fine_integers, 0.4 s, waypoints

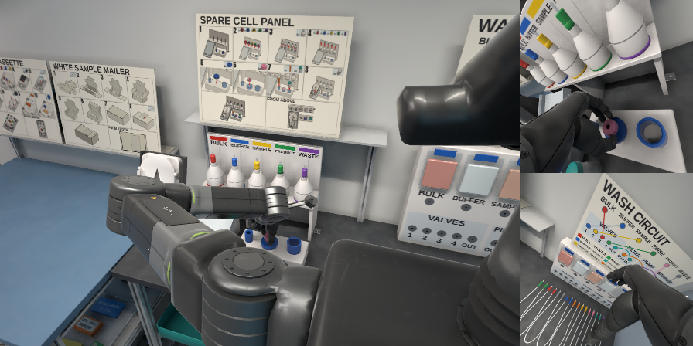R 449 -227 1345, 0 0 -100, 100 0 0, 96, tips 15 -12 123, 21 106 124, 4 106 125, -13 107 122, -28 104 102. L 476 347 898, 0 0 -100, -84 -54 0, 31, tips 15 -24 124, 24 -70 126, 7 -70 125, -10 -41 65, -22 -40 58. Base. Camera -209 125 1567, 80 28 -53, 32 -95 -2
44880,-22718,134494,-22191,-22183,41,9600,1496,-1195,12309,2112,10563,12425,395,10617,12531,-1254,10667,12163,-2815,10435,10223,47614,34743,89800,27591,-15006,45,3115,1471,-2388,12396,2407,-6972,12565,651,-7032,12541,-1014,-4122,6461,-2182,-3965,5816,0,0,0

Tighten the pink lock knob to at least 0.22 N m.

44971,-22817,134436,-22199,-22207,6,9600,1493,-1193,12310,2113,10562,12425,394,10616,12531,-1256,10666,12164,-2816,10434,10224,47630,34719,89738,31420,-1485,-32,3022,1511,-2421,12392,2449,-6930,12548,652,-7038,12538,-1015,-4116,6546,-2131,-3865,5975,7,-18,1
